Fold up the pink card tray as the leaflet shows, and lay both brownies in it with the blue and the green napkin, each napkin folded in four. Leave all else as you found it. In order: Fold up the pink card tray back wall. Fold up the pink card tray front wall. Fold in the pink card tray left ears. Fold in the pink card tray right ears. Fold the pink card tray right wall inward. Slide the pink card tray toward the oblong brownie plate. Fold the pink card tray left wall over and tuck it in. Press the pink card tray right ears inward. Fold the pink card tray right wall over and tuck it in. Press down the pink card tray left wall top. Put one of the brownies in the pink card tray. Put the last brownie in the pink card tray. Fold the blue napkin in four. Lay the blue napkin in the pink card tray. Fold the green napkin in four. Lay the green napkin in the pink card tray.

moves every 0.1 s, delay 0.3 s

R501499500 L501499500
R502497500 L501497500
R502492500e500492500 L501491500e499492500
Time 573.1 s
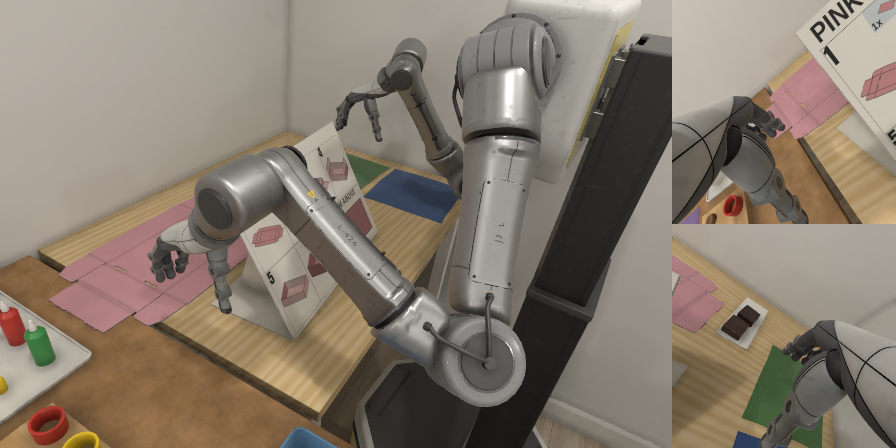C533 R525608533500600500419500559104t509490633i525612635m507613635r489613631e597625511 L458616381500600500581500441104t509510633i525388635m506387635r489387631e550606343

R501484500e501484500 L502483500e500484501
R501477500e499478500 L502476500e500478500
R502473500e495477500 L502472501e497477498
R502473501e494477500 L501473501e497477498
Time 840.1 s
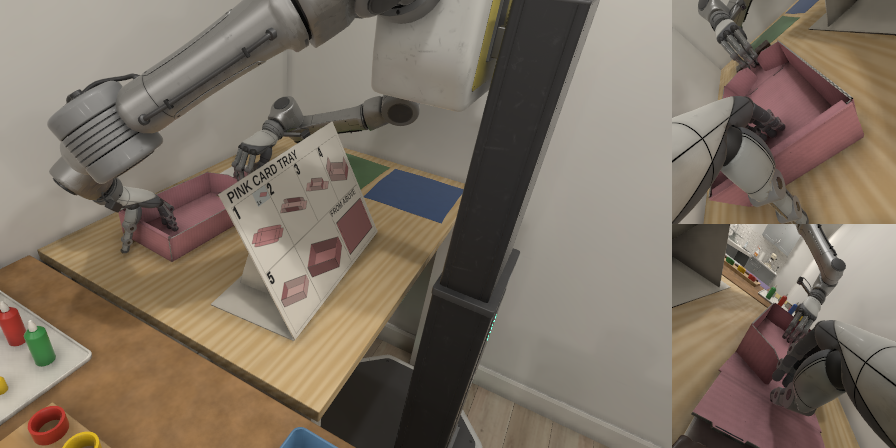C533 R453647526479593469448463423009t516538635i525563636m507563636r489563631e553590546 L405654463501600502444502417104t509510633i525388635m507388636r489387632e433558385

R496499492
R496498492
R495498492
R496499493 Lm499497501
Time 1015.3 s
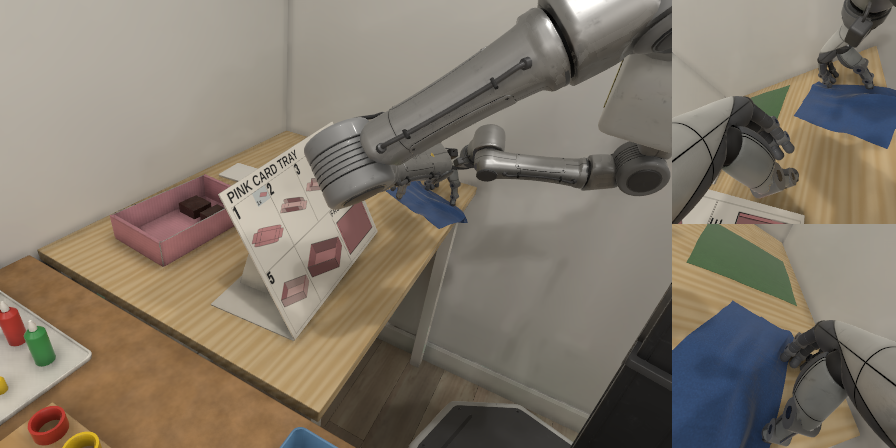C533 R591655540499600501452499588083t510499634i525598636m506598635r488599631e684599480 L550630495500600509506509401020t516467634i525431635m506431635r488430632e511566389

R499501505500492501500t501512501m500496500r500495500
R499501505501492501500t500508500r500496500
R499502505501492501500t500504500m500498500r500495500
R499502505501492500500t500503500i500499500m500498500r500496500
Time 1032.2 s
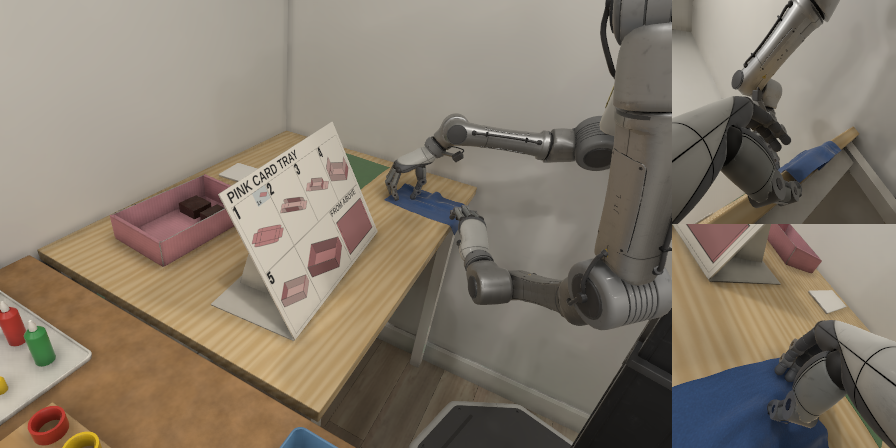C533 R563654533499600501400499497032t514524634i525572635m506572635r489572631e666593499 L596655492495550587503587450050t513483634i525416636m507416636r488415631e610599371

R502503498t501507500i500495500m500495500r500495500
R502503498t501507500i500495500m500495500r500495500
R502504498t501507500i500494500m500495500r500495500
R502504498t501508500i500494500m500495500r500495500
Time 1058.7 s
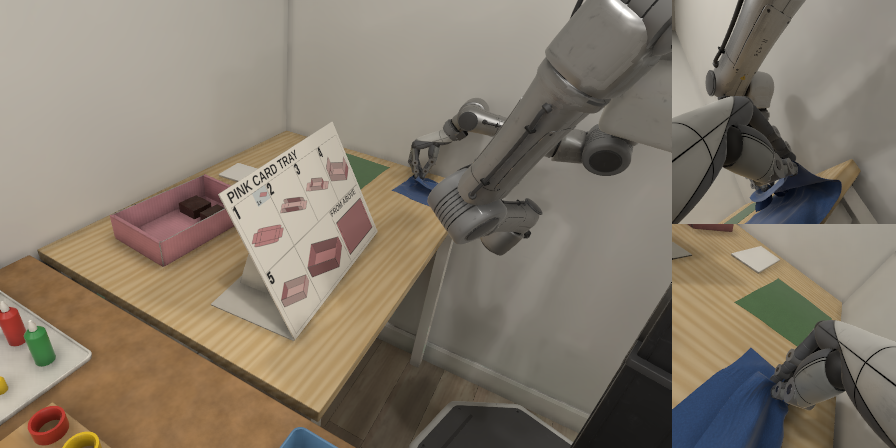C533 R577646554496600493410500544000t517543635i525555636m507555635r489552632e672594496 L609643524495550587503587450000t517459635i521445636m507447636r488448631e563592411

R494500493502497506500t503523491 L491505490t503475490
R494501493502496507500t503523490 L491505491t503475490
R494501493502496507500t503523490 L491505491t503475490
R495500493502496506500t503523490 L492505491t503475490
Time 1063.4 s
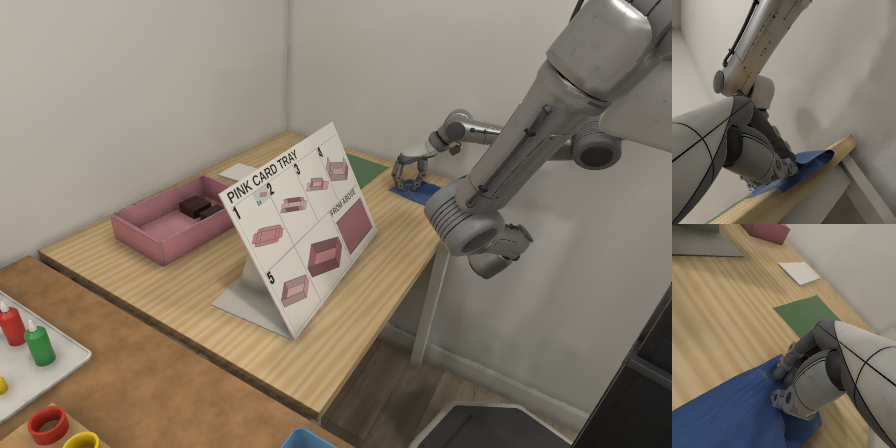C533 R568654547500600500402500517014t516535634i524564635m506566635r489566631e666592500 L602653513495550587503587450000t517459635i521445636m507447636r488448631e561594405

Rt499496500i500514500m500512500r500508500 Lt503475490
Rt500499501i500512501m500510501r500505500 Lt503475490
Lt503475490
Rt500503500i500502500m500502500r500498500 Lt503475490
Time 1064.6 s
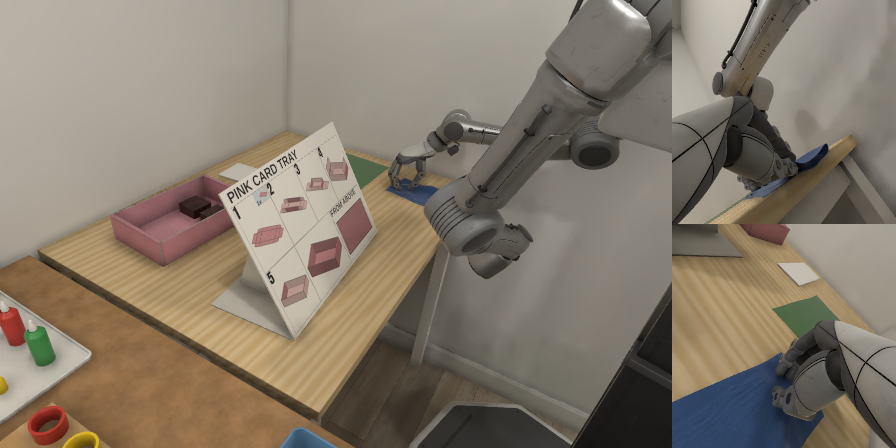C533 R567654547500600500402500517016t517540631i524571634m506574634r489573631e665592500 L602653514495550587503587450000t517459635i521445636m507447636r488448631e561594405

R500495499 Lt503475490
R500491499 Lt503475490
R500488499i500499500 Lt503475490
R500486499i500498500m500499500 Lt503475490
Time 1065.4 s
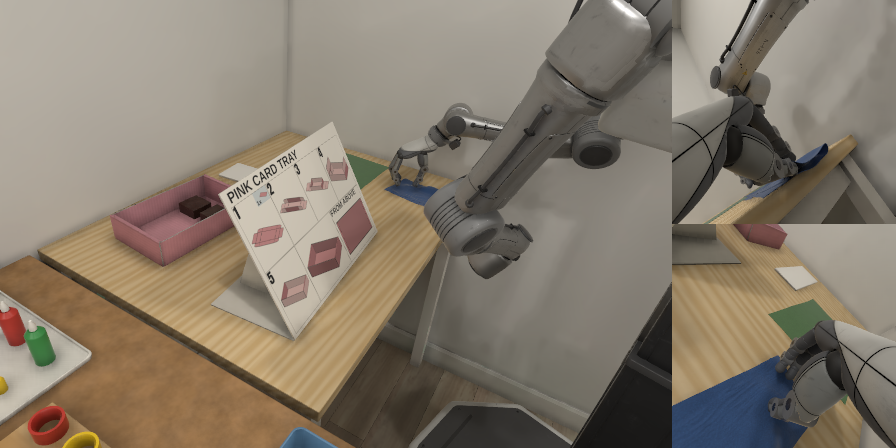C533 R567649547500600500402500517034t515526634i525577636m506576636r489576631e666592500 L602653514495550587503587450000t517459635i521445636m507447636r488448631e561594405

R502491496500509500500 L494498496t503475490
R503491496500509500500 L495498496t503475490
R503491495500508500500 L494498496t503475490
R503492497501508500500 L494498496t503475490
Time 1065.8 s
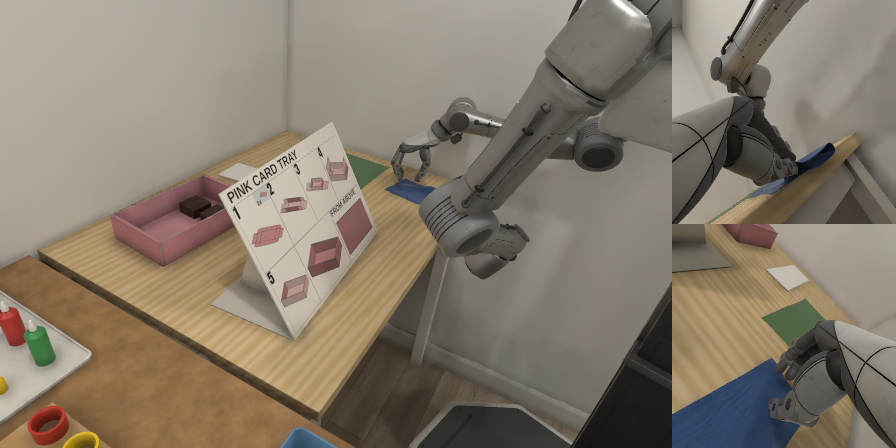C533 R568645547500600500403500525033t515526634i525576636m506575636r489576631e667593499 L599652512495550587503587450000t517459635i521445636m507447636r488448631e558594403

Lt503475490
Lt503475490
R500499499500500500500 Lt503475490
Lt503475490
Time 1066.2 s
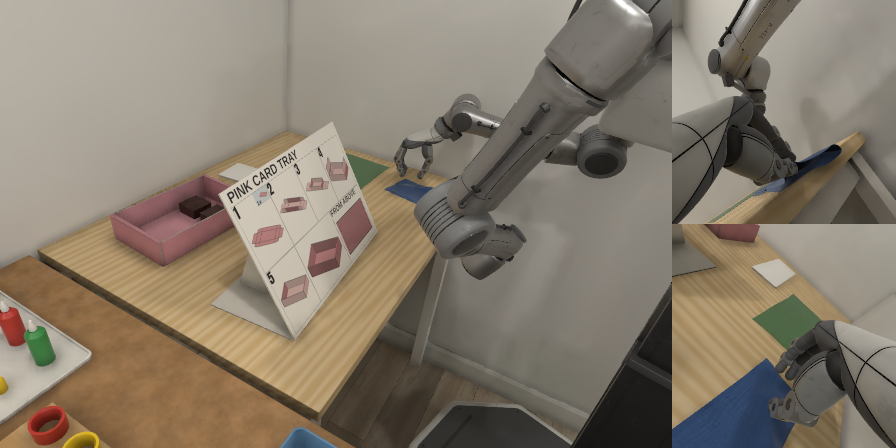C533 R569642546500600500407500536033t515526634i525576636m506575636r489576631e667595494 L597652511495550587503587450000t517459635i521445636m507447636r488448631e556593402

Lt503475490
R501499498t500499501m500501500r500501500 Lt503475490
R510498495502501504500t500498501i500501500m500502500r500502500 Lt503475490
R523496492504502510500t500499500i500500499m500501500r500501500 Lt503475490
R532494490506502513500t500497500i500503500m500503500r500503500 Lt503475490
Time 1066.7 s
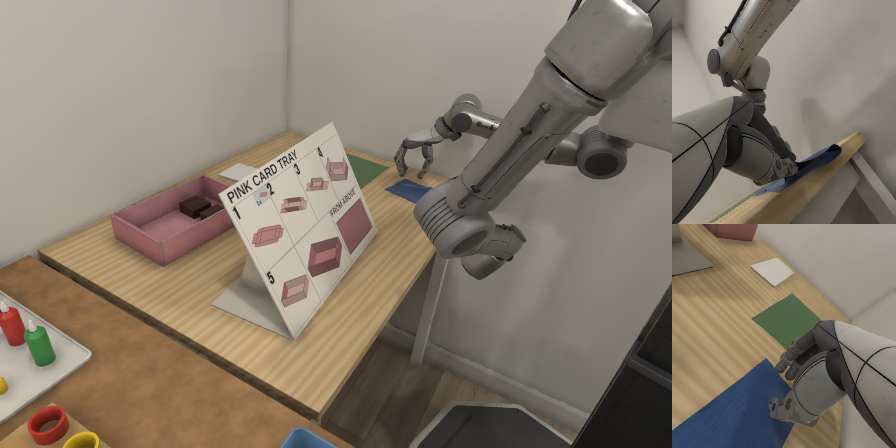C533 R569642546500600500407500536033t515526634i525576636m506575636r489576631e667595493 L597652511495550587503587450000t517459635i521445636m507447636r488448631e556593402

R534494489506503514500t500500499i500499500m500499500r500499500 Lt503475490
R533495488506503514500t500497500i500503500m500502500r500502500 Lt503475490
R533496489506503514500t500500499i500500499m500500499r500499500 Lt503475490
R533496490506503514500t499497500i500504500m500504500r500504500 Lt503475490
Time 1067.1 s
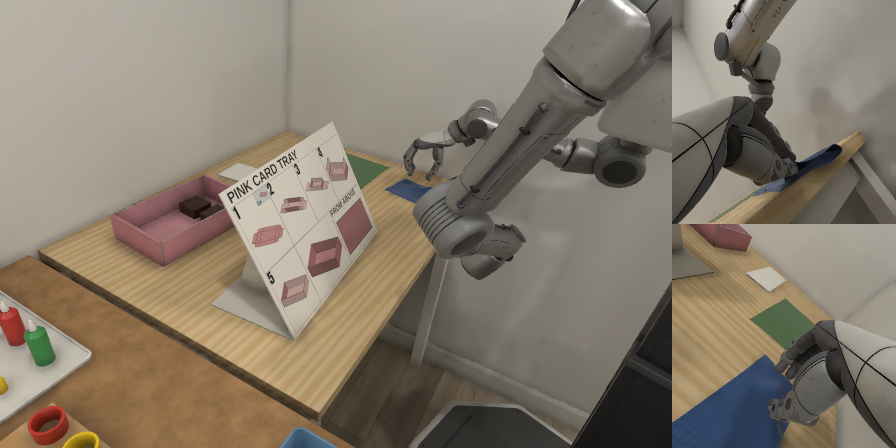C533 R576641543489599505408488538037t514524634i525577635m506577636r489578631e679598486 L597652511495550587503587450000t517459635i521445636m507447636r488448631e556593402

R533496489506503514500t499495500i500505500m500505500r500505500 Lt503475490
R530499487506503513500m500505500 Lt503475490
R525503485507503513500 Lt503475490
R522507484507503513500 Lt503475490
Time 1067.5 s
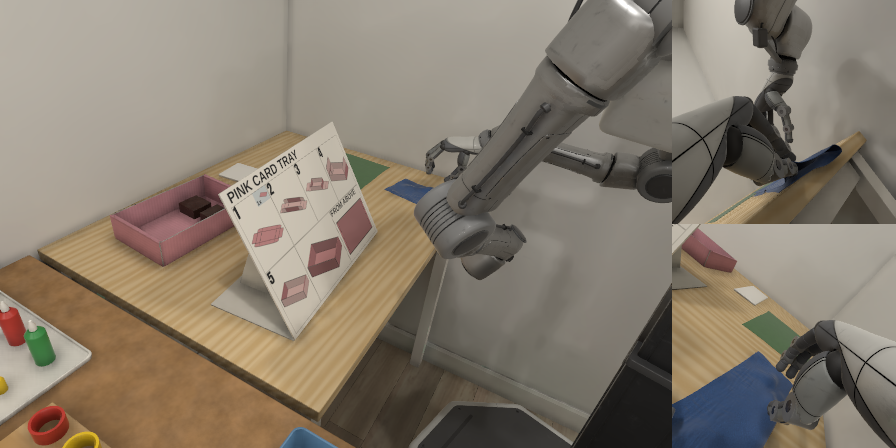C533 R589639539470594514415466540040t514523634i525579635m506579635r489579631e696598472 L597652511495550587503587450000t517459635i521445636m507447636r488448631e556593402

R522508484507503513500 Lt503475490
R522508484507503512500 Lt503475490
R522508484507503512500 Lt503475490
R521509484506503512500 Lt503475490
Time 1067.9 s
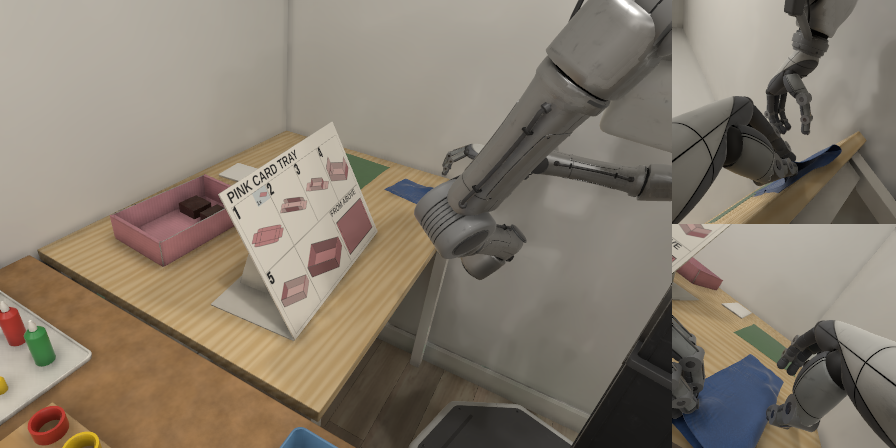C533 R598639535455586523423450539049t513518634i525583635m506584635r489584631e708595459 L597652511495550587503587450000t517459635i521445636m507447636r488448631e556593402

R521508484507502512500 Lt503475490
R521508484507502512500 Lt503475490
R521509484507503512500 Lt503475490
R515514488506502511500e503499506 Lt503475490
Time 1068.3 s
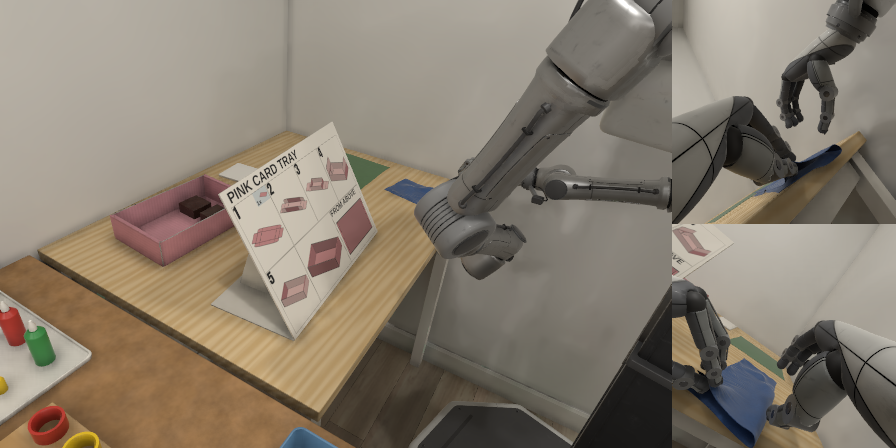C533 R608642528441573535437432536049t513518634i525583635m506584635r489584631e716592451 L597652511495550587503587450000t517459635i521445636m507447636r488448631e556593402

R507520492504501508500e494504514 Lt503475490
R501524496504500507500 Lt503475490
R499525497504500506500 Lt503475490
R499518497 Lt503475490
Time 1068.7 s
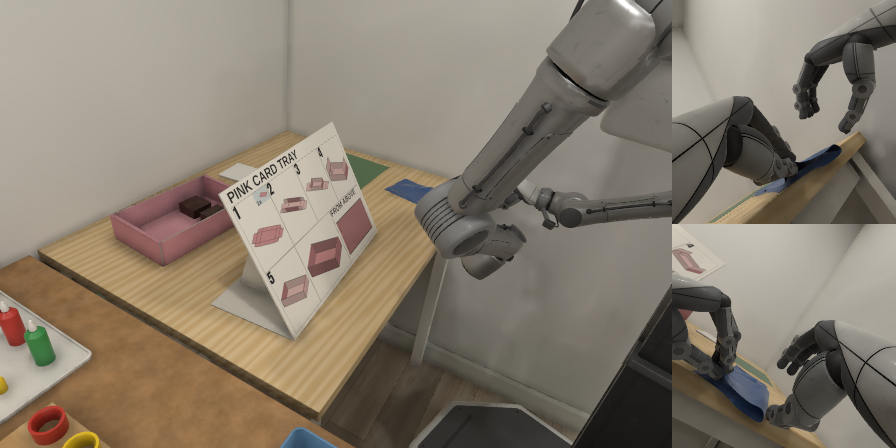C533 R615646523431558543451419531049t513518634i525583635m506584635r489584631e720590451 L597652511495550587503587450000t517459635i521445636m507447636r488448631e556593402

R499507498501500501500 L500499498t503475490
Lt503475490
Lt503475490
Lt503475490
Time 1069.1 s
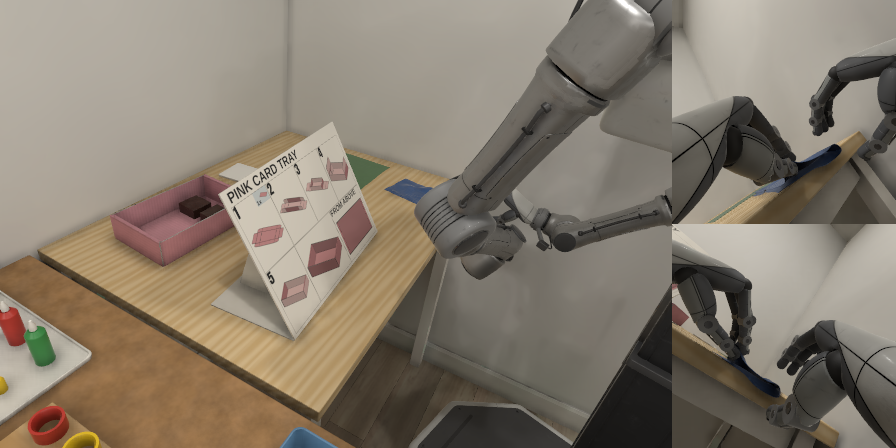C533 R615655522427550546458413527049t513518634i525583635m506584635r489584631e713593456 L597652511495550587503587450000t517459635i521445636m507447636r488448631e556593402

R499499500t500501500i500499500m500498500r500499500 Lt503475490
R495499502 Lt503475490
R490499504t500502500r500498500 Lt503475490
R487498505t500503500i500499500 Lt503475490
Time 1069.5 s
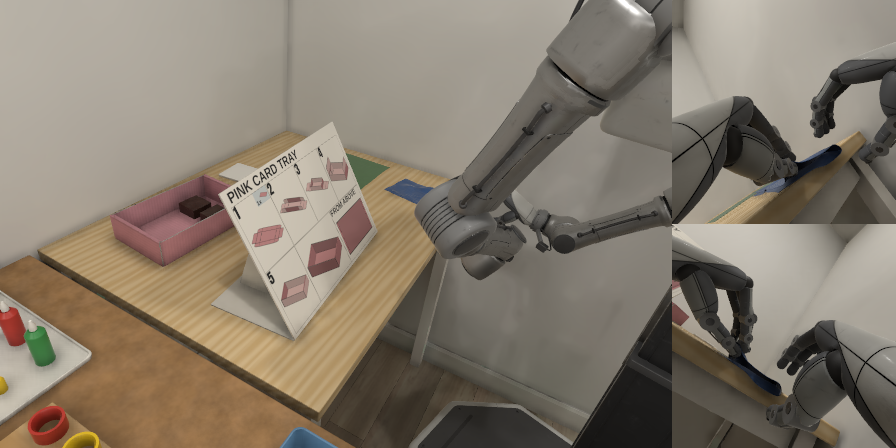C533 R615656522427550547458413526049t513518634i525583635m506584635r489584631e713593457 L597652511495550587503587450000t517459635i521445636m507447636r488448631e556593402

R487499505t501508499i500496500m500499500r500497500 Lt503475490
R488499504t500502500i500497500m500498500r500498500 Lt503475490
R489498504t500505500i500497500m500498500 Lt503475490
R494498502t500511498i499494499m500496499 Lt503475490
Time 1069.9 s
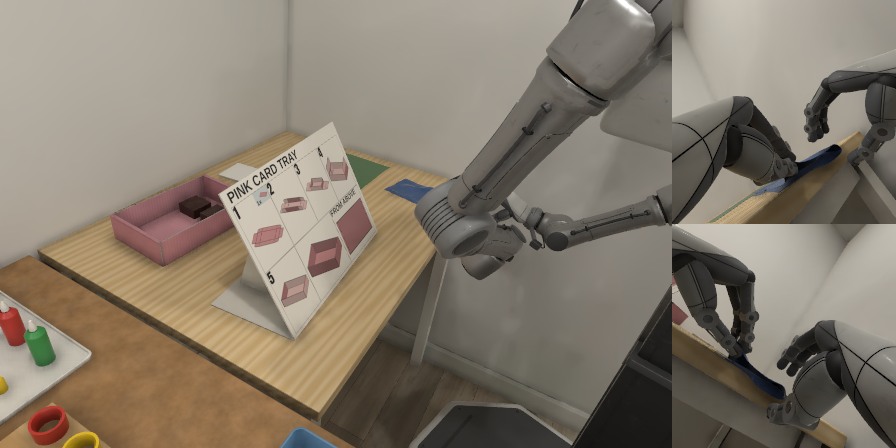C533 R612656524427550547458413526046t514520634i525582635m506582635r489582631e711594458 L597652511495550587503587450000t517459635i521445636m507447636r488448631e556593402

R498499500t500498500i500501500m500499500 Lt503475490
Rt499497501i500501501 Lt503475490
Rt500498501i500499501m500498501r500496500 Lt503475490
Rt500503500i500495500m500496500r500495500 Lt503475490
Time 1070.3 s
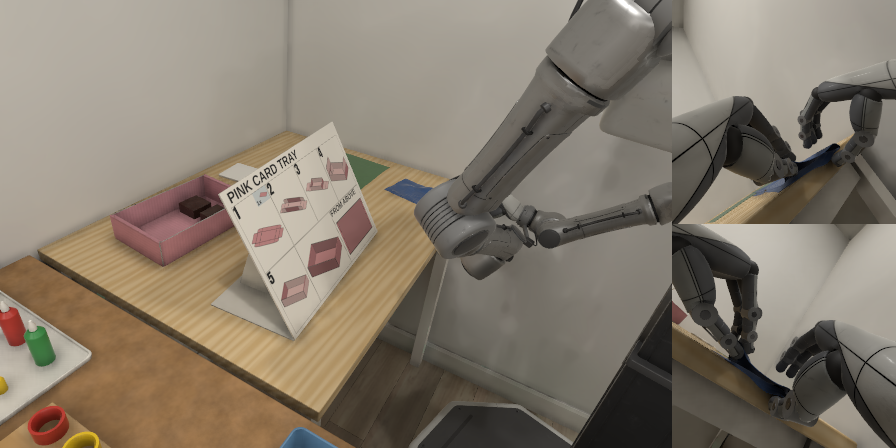C533 R608655526427550546458413527031t515530633i524576635m506578635r489580631e708595459 L597652511495550587503587450000t517459635i521445636m507447636r488448631e556593402

Rt501505500i500494500m500495500r500495500 Lt503475490
Ri500494500m500495500r500495500 Lt503475490
Rt500503500i500495500m500495500r500495500 Lt503475490
Rt501503500i500494500m500495500r500495500 Lt503475490
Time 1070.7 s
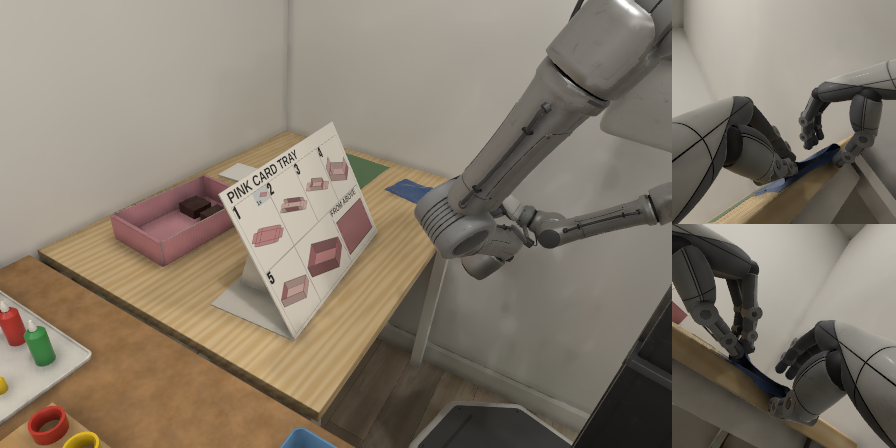C533 R608655526427550546458413527032t515527634i525575636m506576635r489576631e708595459 L597652511495550587503587450000t517459635i521445636m507447636r488448631e556593402

Rt501503500i500494500m500495500r500495500 Lt503475490
Rt501503500i500494500m500495500r500495500 Lt503475490
Rt501504500i500494500m500495500r500495500 Lt503475490
Ri500494500m500495500r500495500 Lt503475490
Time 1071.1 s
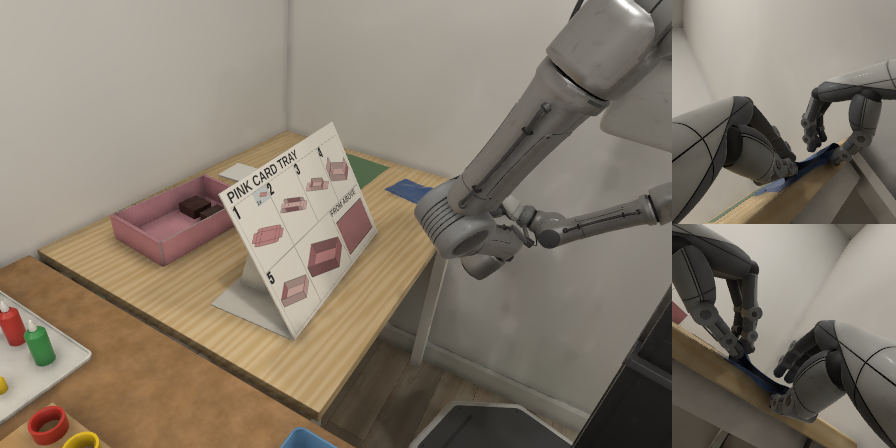C533 R608655526427550546458413527021t515531634i525567636m506569635r489570631e708595459 L597652511495550587503587450000t517459635i521445636m507447636r488448631e556593402

Rt501504500i500494499m500495500r500495500 Lt503475490
Rt501504500i500493499m500495500r500495500 Lt503475490
Rm500495500r500495500 Lt503475490
Rt501504500i500496500m500495500r500495500 Lt503475490
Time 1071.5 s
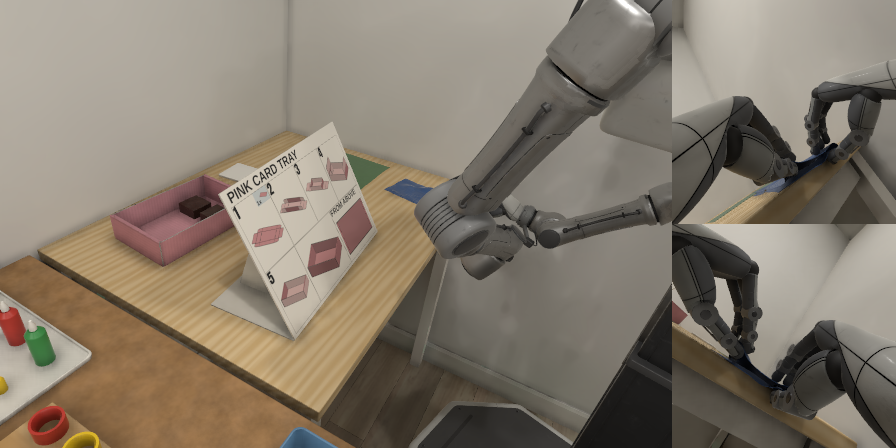C533 R608655526427550546458413527010t516536634i525560636m506563635r489563631e708595459 L597652511495550587503587450000t517459635i521445636m507447636r488448631e556593402

Rt501504500i500496499m500495499r500494500 Lt503475490
Rt501505500m500494500r500494500 Lt503475490
Rt501506500m500494500 Lt503475490
Rt501504499i499499500m500499499 Lt503475490
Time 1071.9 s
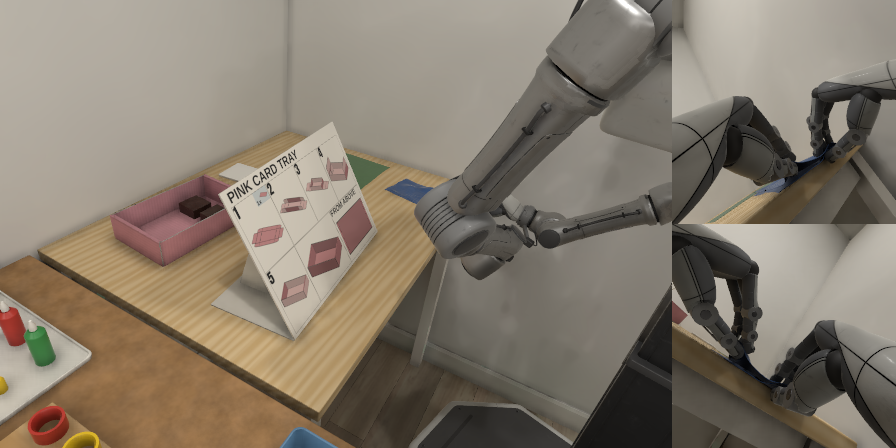C533 R608655526427550546458413527002t517539634i525555636m506558636r489558632e708595459 L597652511495550587503587450000t517459635i521445636m507447636r488448631e556593402

Rt502514496i498493498m500496497 Lt503475490
Rt503522492i497488495m499493496r500499500 Lt503475490
Rt503526490i496486494m499491496 Lt503475490
Rt503526490 Lt503475490
